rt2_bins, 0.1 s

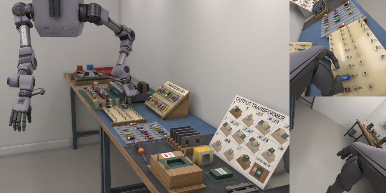R 620 -38 901, 0 -1 -100, 100 0 0, 96, tips 15 -12 123, 26 105 124, 5 106 125, -16 106 122, -40 102 103. L 103 429 855, -16 -17 -97, -74 -63 23, 8, tips 15 -31 108, 22 -62 109, 5 -45 68, -11 -40 61, -27 -38 55. Base. Camera 2275 601 1516, -96 -2 -27, -3 100 1

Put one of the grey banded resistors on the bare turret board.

0 128 128 128 128 128 128 0 128 128 128 128 128 128 128 128 128 128 128 128 128 128 128 139 137 129 129 128 132 235 128 128 128 128 128 128 128 129 129 128 128 129 128 128 129 128 128 128
